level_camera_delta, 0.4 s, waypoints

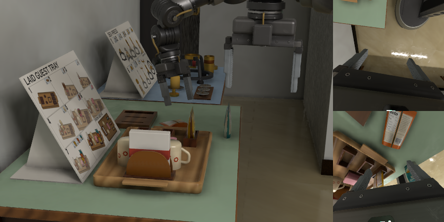R 47 430 1689, 23 95 -20, 67 0 74, 98. L 181 222 1001, 0 100 0, 97 0 -25, 110. Base. Camera 546, 0 27 96, 100 -2 0

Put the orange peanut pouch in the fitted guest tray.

R477538598493556495500 L500500500 B500500500
